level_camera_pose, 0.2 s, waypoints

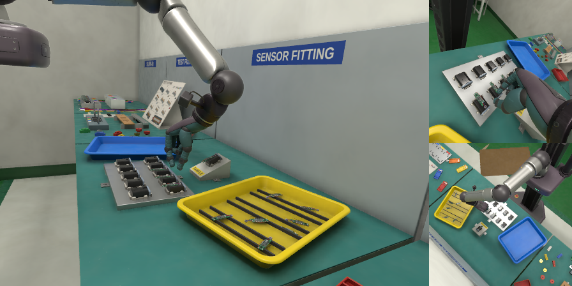R -84 219 665, -7 100 -7, -79 -1 61, 3, tips 15 33 124, 16 59 125, 6 44 74, -10 40 66, -21 39 59. Base. Camera 1096, 2 23 97, 100 -7 0
R479555416493600493421499561003t500500500i500500500m500500500r500500500l500500500 B500500500

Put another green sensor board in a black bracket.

R489555405494600498473500596003t500501500i500501500r500500501l500500501
